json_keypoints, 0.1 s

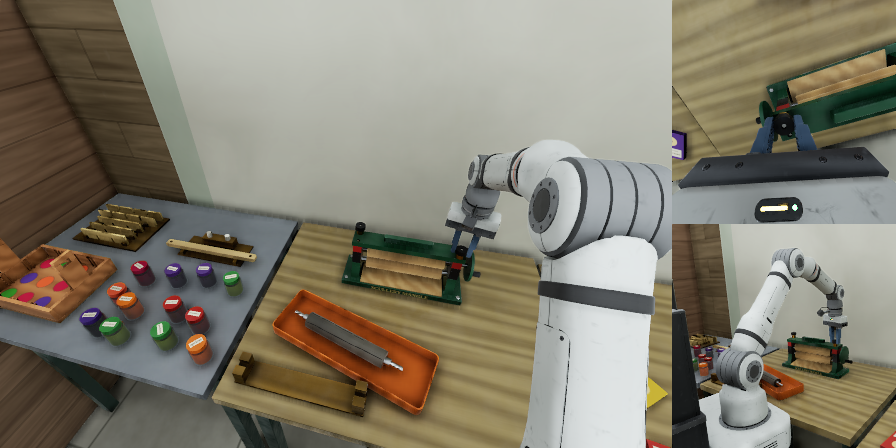R 656 150 178, -1 0 -100, 1 100 0, 28. Camera 0 188 728, 69 34 -63, 44 -90 0
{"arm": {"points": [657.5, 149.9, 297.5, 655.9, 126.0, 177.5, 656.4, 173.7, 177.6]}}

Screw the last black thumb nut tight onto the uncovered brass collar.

{"arm": {"points": [657.5, 149.9, 297.4, 656.1, 115.1, 177.4, 656.5, 184.8, 177.5]}}
